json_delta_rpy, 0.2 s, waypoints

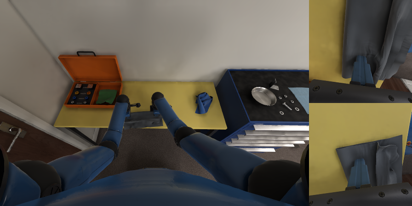R 552 -11 15, 0 4 -100, -100 -6 0, 0. L 534 194 14, 0 0 -100, -100 -9 0, 0. Base. Head 0 57. Camera 101 0 887, 54 0 -84, 0 -100 0

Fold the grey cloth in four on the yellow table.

{"right": {"position": {"x": -12.3, "y": -1.1, "z": -0.3}, "rotation": {"roll": 0.0, "pitch": 0.0, "yaw": -0.4}}, "left": {"position": {"x": -9.2, "y": -1.0, "z": -0.3}, "rotation": {"roll": 0.0, "pitch": 0.0, "yaw": -0.7}}, "base": {"forward": 0.1, "left": 0.0, "turn_left": 0.0}}
